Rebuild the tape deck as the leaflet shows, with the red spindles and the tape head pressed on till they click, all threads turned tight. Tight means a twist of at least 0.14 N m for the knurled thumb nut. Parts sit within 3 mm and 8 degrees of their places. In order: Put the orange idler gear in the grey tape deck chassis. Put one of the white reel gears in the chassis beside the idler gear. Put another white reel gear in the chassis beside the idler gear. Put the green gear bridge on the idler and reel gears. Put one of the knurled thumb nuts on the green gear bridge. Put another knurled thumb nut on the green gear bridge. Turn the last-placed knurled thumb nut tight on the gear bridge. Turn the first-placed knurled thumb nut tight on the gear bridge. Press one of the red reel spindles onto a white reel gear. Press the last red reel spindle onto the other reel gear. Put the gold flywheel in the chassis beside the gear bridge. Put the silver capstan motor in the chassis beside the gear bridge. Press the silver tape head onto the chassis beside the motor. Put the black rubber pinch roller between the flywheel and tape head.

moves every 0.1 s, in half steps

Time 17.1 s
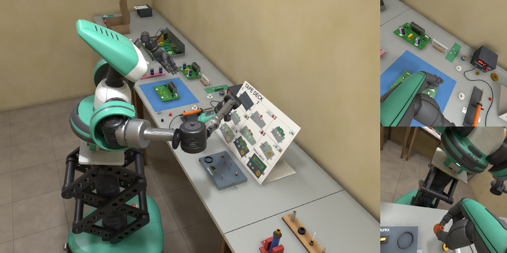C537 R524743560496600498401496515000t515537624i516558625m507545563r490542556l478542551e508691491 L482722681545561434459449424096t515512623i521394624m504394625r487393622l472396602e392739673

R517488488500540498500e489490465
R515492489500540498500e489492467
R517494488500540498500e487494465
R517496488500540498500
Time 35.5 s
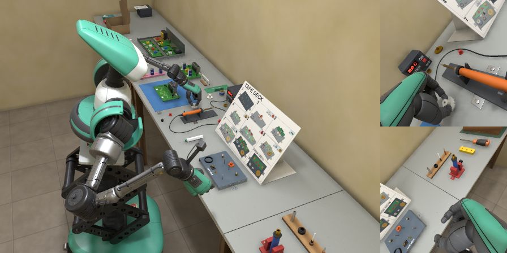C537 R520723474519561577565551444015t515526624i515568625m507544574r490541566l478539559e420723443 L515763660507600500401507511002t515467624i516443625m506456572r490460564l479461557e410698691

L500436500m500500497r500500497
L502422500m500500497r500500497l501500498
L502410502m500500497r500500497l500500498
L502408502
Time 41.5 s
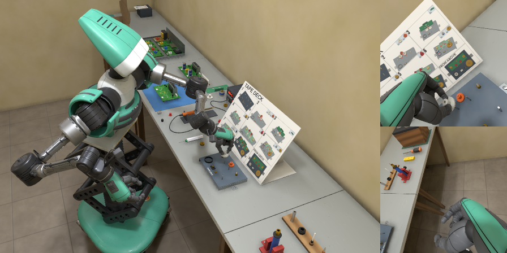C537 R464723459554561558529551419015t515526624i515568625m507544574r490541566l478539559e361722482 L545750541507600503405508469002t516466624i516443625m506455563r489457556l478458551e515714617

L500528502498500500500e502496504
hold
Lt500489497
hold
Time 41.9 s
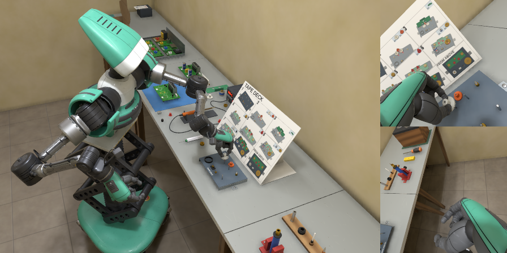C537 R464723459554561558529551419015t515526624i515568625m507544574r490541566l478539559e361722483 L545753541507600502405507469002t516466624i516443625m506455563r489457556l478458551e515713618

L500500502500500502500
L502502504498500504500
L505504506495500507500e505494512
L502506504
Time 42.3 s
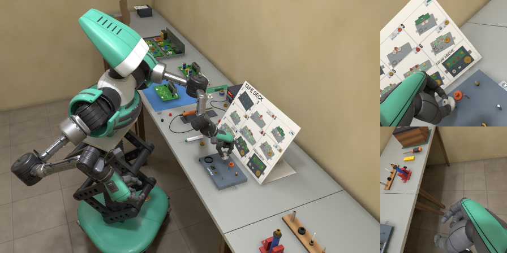C537 R464723459554561558529551419015t515526624i515568625m507544574r490541566l478539559e361722483 L546753542504600500405504469002t515466624i516443625m506455563r489457556l478458551e516713619

L500506502498500502500e505488506
L500508502e502492502
L502506502
L500504500
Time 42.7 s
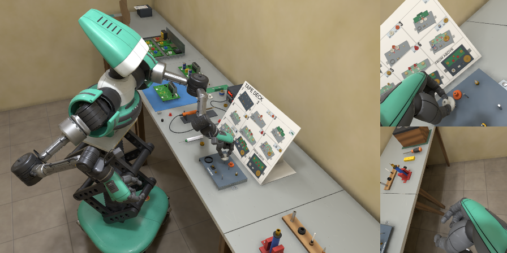C537 R464723459554561558529551419015t515526624i515568625m507544574r490541566l478539559e361723483 L546755542504600500405503469002t515466624i516443625m506455563r489457556l478458551e516712620

hold
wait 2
L498502500
L498504500
L500506500
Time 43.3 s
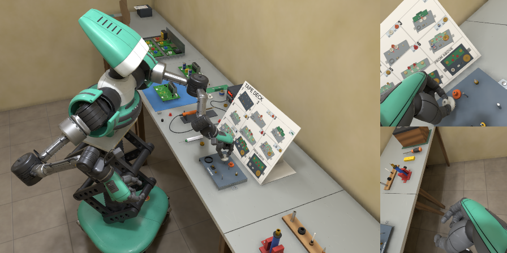C537 R464723459554561558529551419015t515526624i515568625m507544574r490541566l478539559e361723483 L546755542503600500405503469002t515466624i516443625m506455563r489457556l478458551e516712620

L500506500
L500506500
L500504500
hold
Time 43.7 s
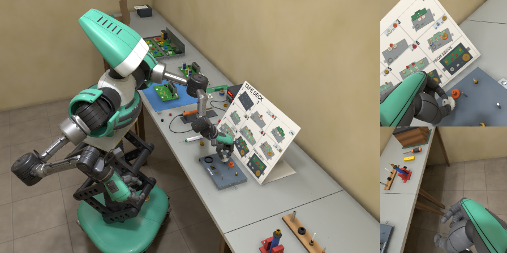C537 R464723459554561558529551419015t515526624i515568625m507544574r490541566l478539559e361723483 L546757542503600500405503468002t515466624i516443625m506455563r489457556l478458551e516713620

L498500500
hold
hold
L500506500
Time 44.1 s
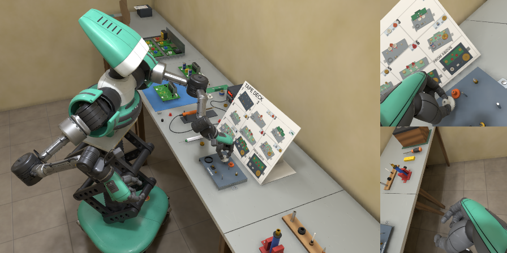C537 R464723459554561558529551419015t515526624i515568625m507544574r490541566l478539559e361723483 L546757542504600500405503468002t514466624i516442625m506455563r489457556l478458551e516713620

L498512500
L498518500
L498520500
L498522500t502490497
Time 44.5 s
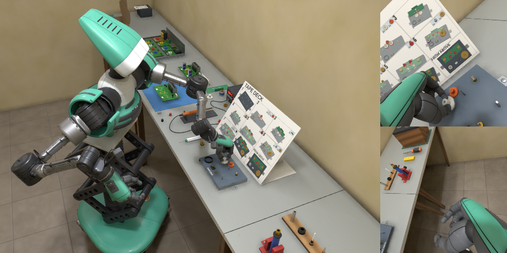C537 R464723459554561558529551419015t515526624i515568625m507544574r490541566l478539559e361723483 L546761542504600500405503468002t515466624i516442625m506455563r489457556l478458551e516715620

L498518500
L498514500
L498510500
hold
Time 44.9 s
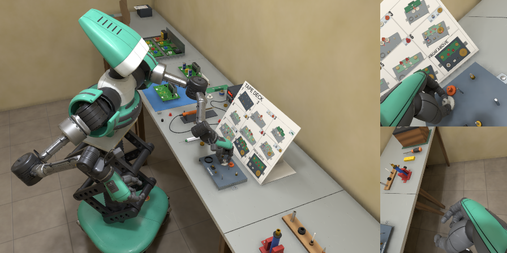C537 R464723459554561558529551419015t515526624i515568625m507544574r490541566l478539559e361723483 L546763542504600499405503468002t515465624i516442625m506455563r489457556l478458551e515716620

hold
Lt501493498i501508497
Lt500498499i500503499
L500500500t500501500i500499500
Lt500502500
L500500500t500503500i500499500
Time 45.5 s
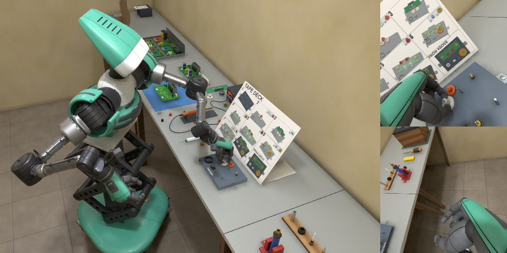C537 R464723459554561558529551419015t515526624i515568625m507544574r490541566l478539559e361723483 L546763542503600500405503468004t515466624i516440626m506455563r489457556l478458551e515716620

Lt500503500i500498500
Lt500506500i499494499m500500502r500501501l500501501
Lt500510500i499488499m500499504l500500503
Lt500508501i499490500m500501506r500502506l500501504
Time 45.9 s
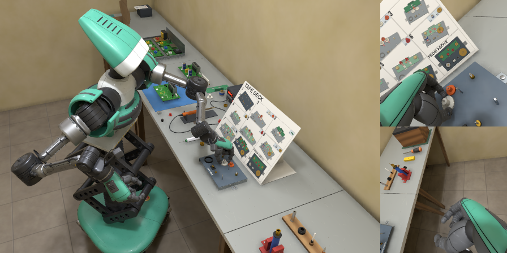C537 R464723459554561558529551419015t515526624i515568625m507544574r490541566l478539559e361723483 L546763542503600500405503468013t515472624i515434625m507455565r490458557l478458552e515716619

Li500495501m500501503r500501504l501502506
Lm500502507r500502507
L500498500i500501500l501501502
L500494500m500500502r500501504l501500502
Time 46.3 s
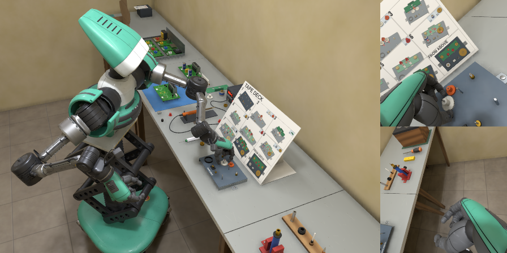C537 R464723459554561558529551419015t515526624i515568625m507544574r490541566l478539559e361723483 L546763542503600500405503468019t514478625i515429626m507457573r490460564l478460558e515716619

L500474500m500500502
L500452502e506474501
L501426506500502500500l500501501e511462507
L499410514500504500500e511458515
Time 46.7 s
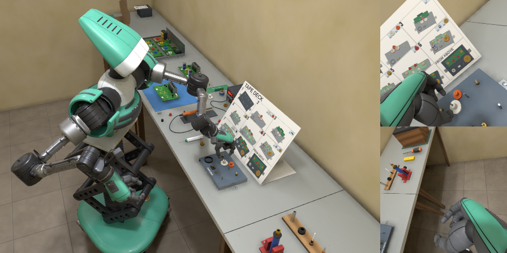C537 R464723459554561558529551419015t515526624i515568625m507544574r490541566l478539559e361723483 L546752543504600499405503469019t514478625i515429625m507457574r490460566l478461559e516712620

L499406538500506500500e516450539
L500414562500508500500e518430567
L502434588502508502500e514420595
L501450602502508502500e504432610
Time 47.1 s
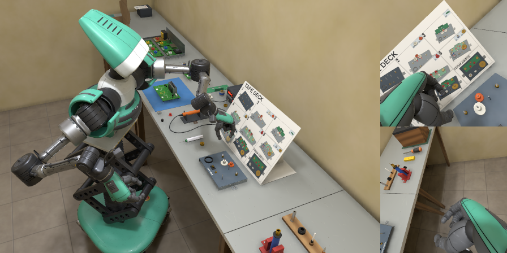C537 R464723459554561558529551419015t515526624i515568625m507544574r490541566l478539559e361723482 L546736556504600500403504475019t514478625i515429625m507457574r490460566l478461560e520699632

L500462610500510502500e492462617
L498468613500510502500e483482620
L498472615502510502500e472490619
L498470613502508500500
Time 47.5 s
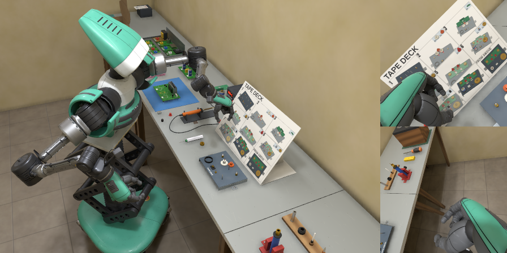C537 R464723459554561558529551419015t515526624i515568625m507544574r490541566l478539559e361723482 L545729579504600499402504482019t514478625i515429625m507457574r490460566l478461560e516693657

L498472613502508500500
L498474613502508500500
L498476613502508502500
L498478613500508502500
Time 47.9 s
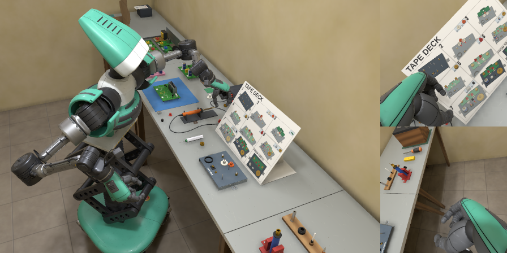C537 R464723459554561558529551419015t515526624i515568625m507544574r490541566l478539559e361723483 L545724602505600500401505488019t514478625i515429625m507457574r490460566l478461560e505693680

L498482613500508500500
L496486615502506500500
L494492617502504500500
L496496617500504500500
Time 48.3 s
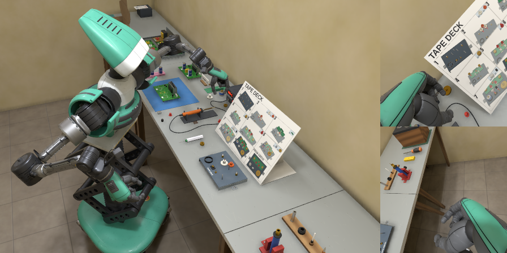C537 R464723459554561558529551419015t515526624i515568625m507544574r490541566l478539559e361723483 L544722623505600500400505492019t514478625i515429625m507457574r490460566l478461560e485695698

L494502615500504500500
L492508615500504500500
L492516615502504500500e382510533
L492524613e388512522
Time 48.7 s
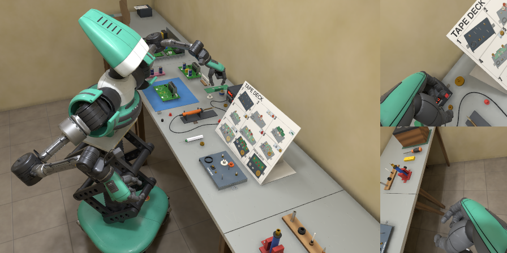C537 R464723459554561558529551419015t515526624i515568625m507544574r490541566l478539559e361723482 L543724646506600500400506495019t514478625i515429625m507457574r490460566l478461560e460696708

L490530611e395512511
L488536610500500500500e398510505
L487542608e411508498
L487544606e423506493
